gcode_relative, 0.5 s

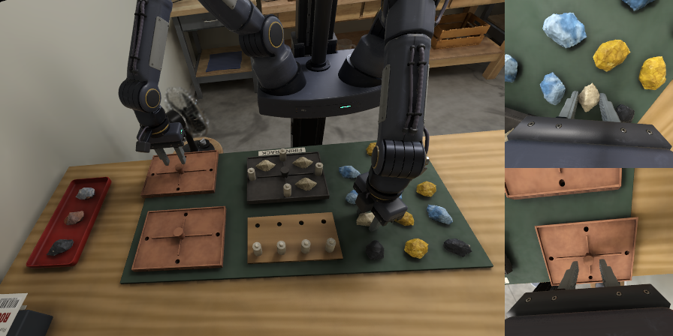R 380 -483 81, 0 0 -100, 1 -100 0, 39. L 571 28 22, 0 0 -100, 95 32 0, 39. Base. Camera 875 -195 615, -64 -8 -77, 0 99 -11

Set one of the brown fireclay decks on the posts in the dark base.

T1 G91 G1 X-1.0 Y1.2 Z-36.5 A-0.4 B0.0 C0.0 S0.3
T2 G91 G1 X-3.3 Y-7.5 Z21.5 A0.0 B0.1 C-3.5 S0.9
